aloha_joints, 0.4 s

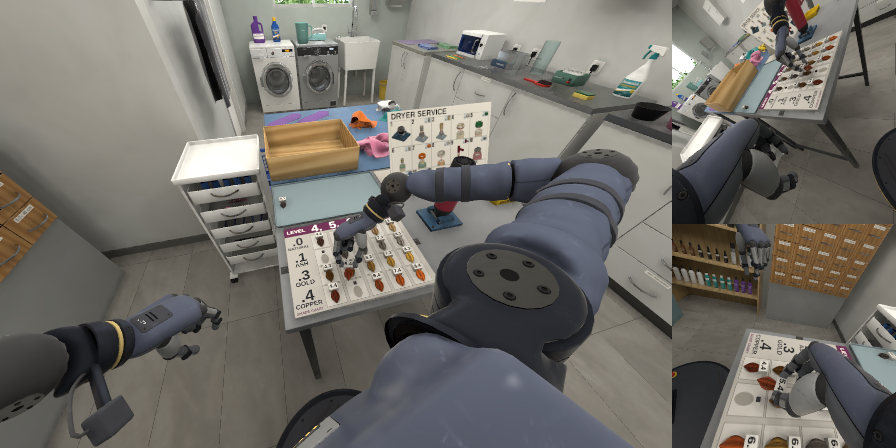R joints 77 97 -98 122 122 -47 -34, 327 -305 63, -29 28 -91, 71 71 0, 9, tips 15 31 125, 15 65 126, 7 45 63, -10 43 56, -22 42 51. L joints 90 46 -99 132 71 -45 21, 374 28 110, 2 -4 -100, -31 95 -5, 18, tips 15 -23 124, 15 -70 125, 6 -44 75, -10 -40 66, -22 -39 59. Torso joints 660. Base. Head -43 46. Camera 109 -55 552, 51 -47 -72, -68 -73 0
[1.579, 0.796, -1.732, 2.305, 1.233, -0.789, 0.363, 0.19, 0.015, -0.023, 0.124, 0.015, -0.070, 0.125, 0.006, -0.044, 0.075, -0.010, -0.040, 0.066, -0.022, -0.039, 0.059, 1.335, 1.695, -1.719, 2.123, 2.135, -0.821, -0.593, 0.09, 0.015, 0.031, 0.125, 0.015, 0.065, 0.126, 0.007, 0.045, 0.063, -0.010, 0.043, 0.056, -0.022, 0.042, 0.051, 0.660, 0.000, 0.000, 0.000, -0.753, 0.805]

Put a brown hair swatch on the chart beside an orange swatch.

[1.579, 0.796, -1.732, 2.304, 1.233, -0.789, 0.363, 0.19, 0.015, -0.024, 0.124, 0.015, -0.070, 0.125, 0.006, -0.043, 0.074, -0.010, -0.040, 0.066, -0.021, -0.039, 0.060, 1.303, 1.642, -1.738, 2.106, 2.175, -0.944, -0.831, 0.00, 0.016, 0.043, 0.121, 0.016, 0.053, 0.122, 0.007, 0.045, 0.063, -0.010, 0.044, 0.056, -0.022, 0.042, 0.051, 0.660, 0.000, 0.000, 0.000, -0.753, 0.805]
